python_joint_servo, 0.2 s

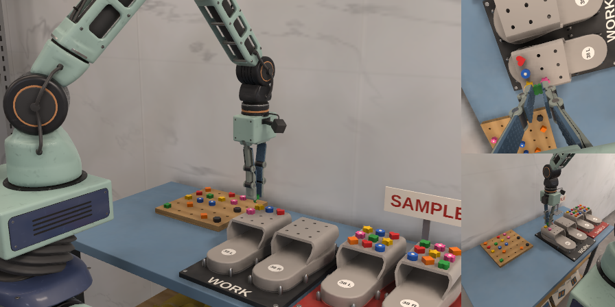R joints 38 35 22 108 -20 41 85, 470 -167 142, 0 0 -100, -100 -1 0, 17. Torso joints 418. Base. Camera -497 -849 536, 76 60 -25, 61 -79 -1
arm.servo_j([0.657, 0.616, 0.376, 1.885, -0.342, 0.707, 1.480])
arm.gripper.move(0.017)
torso.move(0.418)
base.move(0.000, 0.000, 0.000)

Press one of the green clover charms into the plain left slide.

arm.servo_j([0.708, 0.612, 0.366, 1.897, -0.335, 0.696, 1.427])
arm.gripper.move(0.008)
